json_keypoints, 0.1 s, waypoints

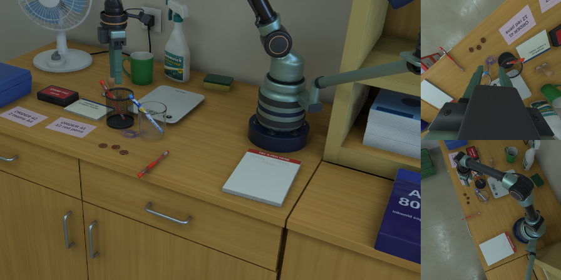R 446 -112 185, 0 0 -100, 8 -100 0, 36. Camera 667 1197 754, -31 -81 -50, -94 33 6
{"arm": {"points": [445.2, -112.0, 305.1, 443.6, -84.1, 185.1, 447.9, -140.1, 185.1]}}

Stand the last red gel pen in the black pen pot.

{"arm": {"points": [474.1, -30.4, 282.6, 433.7, -2.8, 169.4, 454.9, -54.4, 163.2]}}
